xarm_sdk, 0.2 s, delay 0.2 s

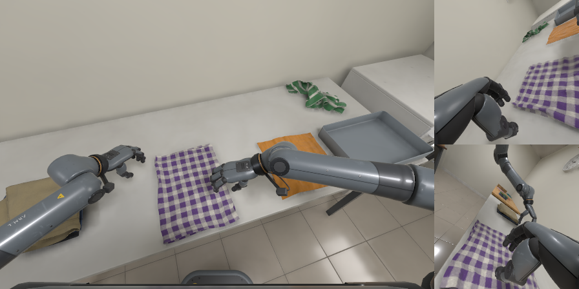R 401 -29 925, 1 27 -96, -4 96 27, 44, tips 17 16 123, 26 77 125, 6 77 125, -15 77 121. L 484 295 922, 17 -7 -98, -90 39 -18, 45, tips 17 -16 123, 26 -78 124, 6 -78 125, -15 -78 121. Base. Head 0 52. Camera 125 1 1504, 62 0 -78, 0 -100 0
right.set_servo_cartesian([400.6, -28.6, 925.5, 164.3, 1.2, -178.2])
right.set_gripper_position(393)
right.move_thumb(16.7, 16.3, 123.5)
right.move_index(26.3, 77.1, 124.9)
right.move_middle(5.6, 77.4, 125.0)
right.move_ring(-15.3, 77.4, 121.1)
left.set_servo_cartesian([483.7, 294.7, 922.1, -169.4, 0.0, -113.3])
left.set_gripper_position(399)
left.move_thumb(16.8, -16.3, 123.4)
left.move_index(26.3, -77.6, 124.5)
left.move_middle(5.6, -77.9, 124.8)
left.move_ring(-15.4, -78.0, 121.3)
base.move(0.0, 0.0, 0.0)
head.move(0.0, 51.7)

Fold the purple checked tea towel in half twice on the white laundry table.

right.set_servo_cartesian([449.2, -78.8, 899.9, 153.9, 1.1, -183.2])
right.set_gripper_position(437)
right.move_thumb(16.7, 14.3, 123.5)
right.move_index(26.4, 80.1, 124.9)
right.move_middle(5.6, 80.5, 125.0)
right.move_ring(-15.4, 80.4, 121.1)
left.set_servo_cartesian([457.4, 282.2, 922.1, -172.6, 0.8, -98.9])
left.set_gripper_position(436)
left.move_thumb(16.8, -14.3, 123.4)
left.move_index(26.4, -80.1, 124.5)
left.move_middle(5.6, -80.4, 124.8)
left.move_ring(-15.4, -80.4, 121.3)
base.move(0.1, 0.0, 0.0)
head.move(-0.2, 51.7)
